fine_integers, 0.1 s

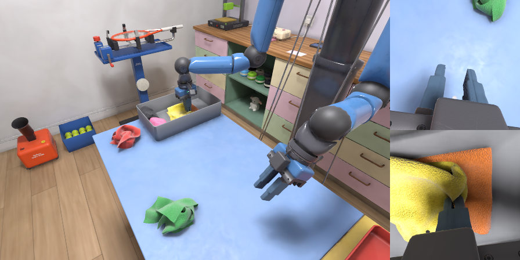R 383 -387 33, -5 0 -100, -100 0 5, 2. L 525 212 141, 50 -18 -85, -35 -94 0, 28. Base. Camera 850 402 607, -42 -66 -62, -83 56 -3
38343,-38749,3270,21919,-22014,-624,230,52543,21238,14101,28845,-5150,8311,2765,0,0,0

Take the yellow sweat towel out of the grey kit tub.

38708,-38796,4352,22018,-22118,-312,489,52552,21234,14100,28846,-5151,8310,2766,-4,-4,1
